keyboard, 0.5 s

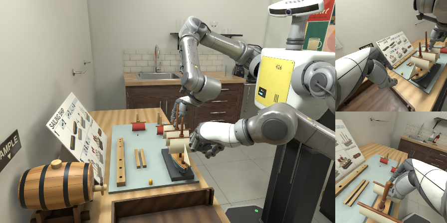R 35 353 858, -38 92 -4, -24 -6 97, 11, tips 15 31 135, 17 68 136, 7 48 67, -11 47 60. L 106 318 556, -21 88 42, 92 32 -22, 18, tips 15 -27 135, 17 -75 136, 7 -47 80, -11 -43 71. Base. Camera 536, 1 34 94, 100 -2 0

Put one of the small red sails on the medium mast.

R> d6 r26 w1 z13 thumb -1 -10 0 index 0 11 0 middle 0 -1 7 ring 0 -3 7 L> x1
